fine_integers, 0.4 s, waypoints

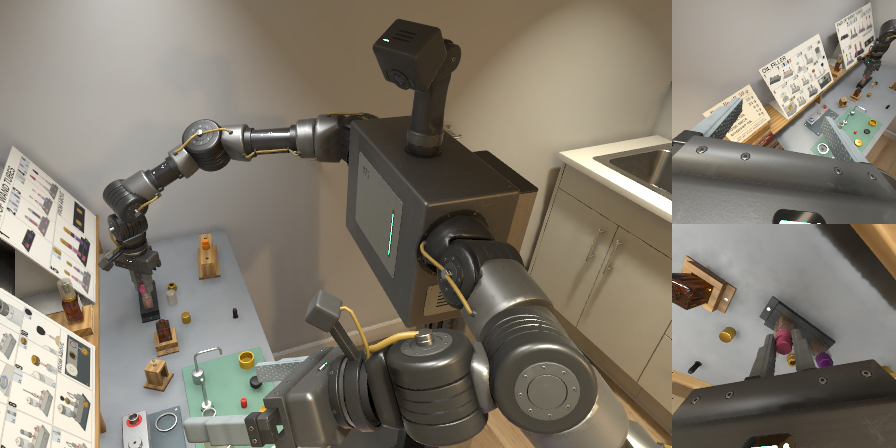R 634 -379 92, 0 0 -100, 80 -60 0, 23. L 453 410 558, 77 -49 -42, -63 -69 -36, 110. Base. Camera 464 736 978, -27 -79 -55, -95 30 3
63388,-37861,9193,28064,14097,-85,2297,45313,41003,55779,22788,-12033,16436,11000,0,0,0

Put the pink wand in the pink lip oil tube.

63433,-37858,8575,30317,8233,-85,45,45298,40999,55783,22785,-12040,16441,11000,12,-1,2
